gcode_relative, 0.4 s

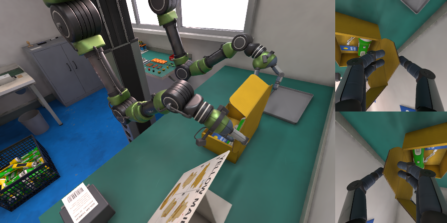R 647 -110 189, 44 47 -77, -89 34 -30, 28, tips 0 -23 145, 12 22 146, -12 22 147. L 634 228 191, 47 -44 -76, 86 40 30, 28, tips 0 23 145, 12 -22 146, -12 -22 146. Base. Camera 745 -477 602, -57 52 -63, 74 66 -12

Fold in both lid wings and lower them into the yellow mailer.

T1 G91 G1 X0.0 Y0.0 Z0.0 A0.0 B0.0 C0.0 S15.2
T1 M100 (thumb) 0.0 7.3 0.2
T1 M100 (index) 0.0 -6.1 -0.4
T1 M100 (middle) 0.0 -9.4 -0.9
T2 G91 G1 X0.0 Y0.0 Z0.0 A0.0 B0.0 C0.0 S15.3
T2 M100 (thumb) 0.0 -7.6 0.1
T2 M100 (index) 0.0 7.8 0.3
T2 M100 (middle) 0.0 6.7 0.0
